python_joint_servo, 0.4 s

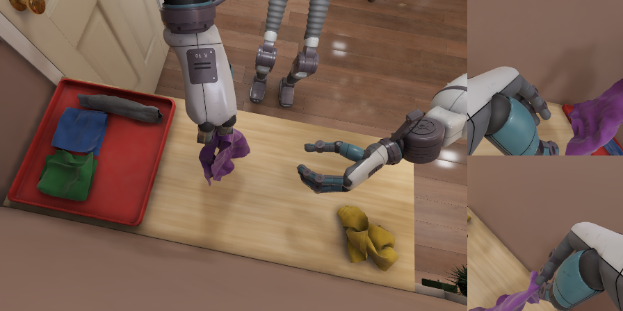R joints 145 52 -103 101 85 -64 37, 800 -220 351, -1 0 -100, 97 26 -1, 0, tips 18 51 152, 30 64 154, 4 56 153. L joints 99 48 -82 98 128 -17 22, 779 -1 167, -21 -92 -34, -98 22 1, 38, tips 22 -29 154, 30 -87 155, 5 -88 155. Torso joints 400. Base. Camera 980 -177 765, -29 -1 -96, -14 99 3
right.servo_j([2.531, 0.915, -1.789, 1.760, 1.488, -1.119, 0.638])
right.gripper.move(0.000)
right.move_thumb(0.018, 0.051, 0.152)
right.move_index(0.030, 0.064, 0.154)
right.move_middle(0.004, 0.056, 0.153)
left.servo_j([1.722, 0.842, -1.433, 1.709, 2.238, -0.303, 0.384])
left.gripper.move(0.038)
left.move_thumb(0.022, -0.029, 0.154)
left.move_index(0.030, -0.087, 0.155)
left.move_middle(0.005, -0.088, 0.155)
torso.move(0.400)
base.move(0.000, 0.000, 0.000)

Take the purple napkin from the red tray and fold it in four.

right.servo_j([2.465, 0.925, -1.716, 1.692, 1.660, -1.068, 0.252])
right.move_thumb(0.026, 0.083, 0.137)
right.move_index(0.029, 0.042, 0.143)
right.move_middle(0.007, 0.049, 0.149)
